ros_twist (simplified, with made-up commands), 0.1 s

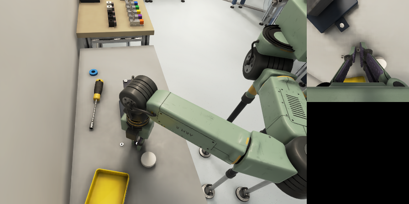R 613 237 18, 0 -1 -100, -97 26 0, 11. Base. Camera 575 513 584, 1 -63 -78, -99 -11 8

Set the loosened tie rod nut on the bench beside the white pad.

twist: {linear: {x: 0.000, y: 0.000, z: 0.000}, angular: {x: 0.00, y: 0.00, z: 0.00}}
gripper: {position: 0.017}
cmd_vel: {linear: {x: 0.000, y: 0.000}, angular: {z: 0.00}}
